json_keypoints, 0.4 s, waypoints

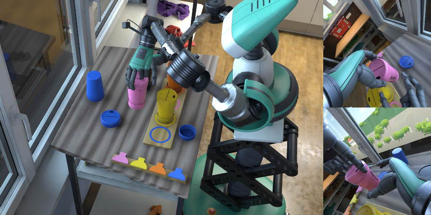R 480 54 183, 0 94 -35, 100 0 0, 94, tips 15 -8 124, 24 102 126, 6 101 125, -10 40 66, -22 39 60. L 483 110 235, -1 0 -100, -18 -98 0, 74, tips 16 -4 125, 24 -92 125, 7 -93 125, -10 -43 56, -22 -42 50. Base. Camera 173 1259 1333, 12 -68 -72, -97 -23 5
{"right": {"points": [479.5, -58.5, 224.2, 422.9, 54.2, 182.4, 536.9, 54.0, 182.7], "thumb": [14.6, -7.5, 124.2], "index": [24.2, 101.6, 125.6], "middle": [6.2, 101.4, 125.1], "ring": [-9.7, 40.1, 65.8], "little": [-21.6, 38.7, 59.9]}, "left": {"points": [484.8, 110.0, 355.3, 474.7, 64.1, 235.3, 491.5, 156.3, 235.2], "thumb": [16.0, -3.7, 125.0], "index": [24.3, -91.5, 125.4], "middle": [6.7, -93.3, 125.1], "ring": [-10.2, -42.9, 55.9], "little": [-22.0, -41.8, 50.4]}, "base": [0.0, 0.0, 0.000]}

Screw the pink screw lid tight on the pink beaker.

{"right": {"points": [479.1, -27.8, 214.3, 423.8, 85.0, 170.9, 537.6, 84.5, 174.0], "thumb": [14.7, -7.4, 124.2], "index": [24.2, 101.5, 125.6], "middle": [6.2, 101.6, 125.1], "ring": [-9.8, 40.2, 65.7], "little": [-21.5, 38.6, 59.9]}, "left": {"points": [484.2, 110.0, 355.8, 475.2, 71.4, 235.9, 489.6, 149.0, 235.8], "thumb": [19.9, -62.1, 108.6], "index": [21.0, -59.4, 121.6], "middle": [6.6, -61.2, 119.0], "ring": [-10.4, -43.2, 55.8], "little": [-21.4, -41.4, 50.6]}}
